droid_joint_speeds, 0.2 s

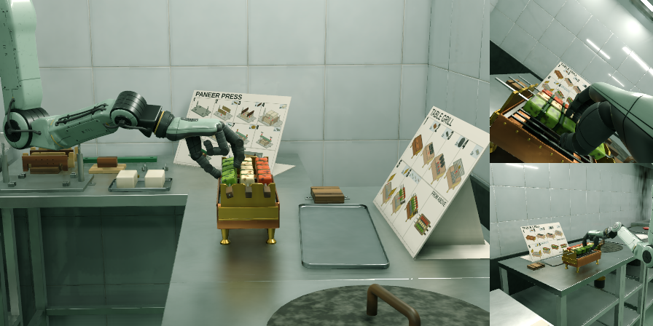R joints 34 -2 110 38 -52 -39, 600 -186 154, 49 -1 -87, 87 -3 49, 36, tips 19 28 149, 31 83 150, 8 83 150, -13 52 68. Torso joints 836. Base. Camera 565 -1757 529, 5 97 -23, 100 -5 -1

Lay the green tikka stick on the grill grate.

[-0.02, 0.04, 0.05, -0.06, -0.06, 0.08, 0.69, 0.000, 0.000, 0.000, 0.000, 0.000, 0.000, 0.000, 0.000, 0.000, 0.000, 0.000, 0.000, 0.000, 0.000, 0.000, 0.00]
